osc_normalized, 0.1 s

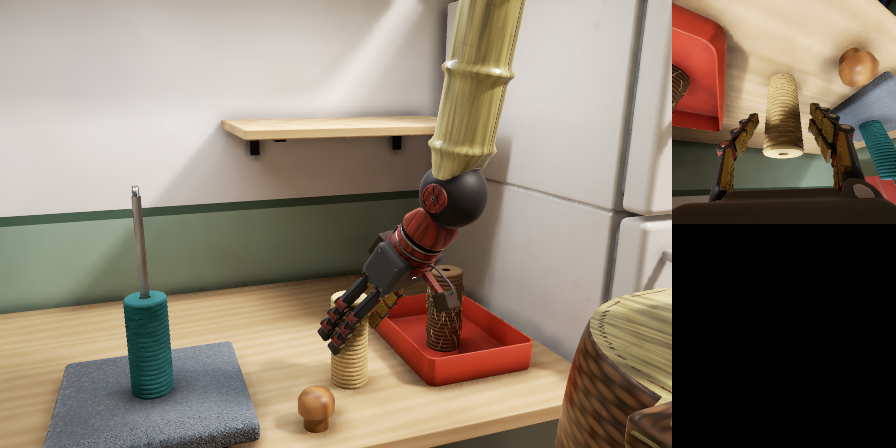R 497 196 96, 54 22 -81, -39 92 -1, 82. Camera -212 513 445, 90 -36 -24, -38 -93 0

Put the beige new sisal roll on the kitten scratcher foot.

[0.035, 0.015, -0.047, 0.007, -0.005, -0.001, -0.13]
